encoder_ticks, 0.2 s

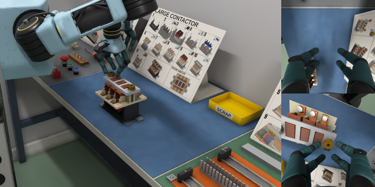R joints 117 22 -112 123 -78 66 149, 341 -17 139, 7 5 -100, -59 81 0, 36, tips 18 -26 130, 19 26 131, -19 16 128, -19 -15 128. L joints 130 35 -129 116 -65 66 81, 412 133 161, 0 0 -100, 96 28 0, 45, tips 19 31 131, 19 -30 131, -19 -30 131, -19 30 131. Torso joints 717. Base. Camera 9 -1178 681, 31 83 -47, 94 -34 3
3378,2298,777,3445,1156,2794,3740,36,18,-26,130,19,26,131,-19,16,128,-19,-15,128,3526,2448,584,3365,1308,2804,2967,45,19,31,131,19,-30,131,-19,-30,131,-19,30,131,717,0,0,2048

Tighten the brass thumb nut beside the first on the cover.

3377,2298,776,3445,1155,2794,3741,54,19,-39,130,19,31,131,-19,29,131,-19,-29,131,3526,2448,584,3365,1308,2805,2967,44,19,30,131,19,-30,131,-19,-30,131,-19,30,131,717,0,0,2048
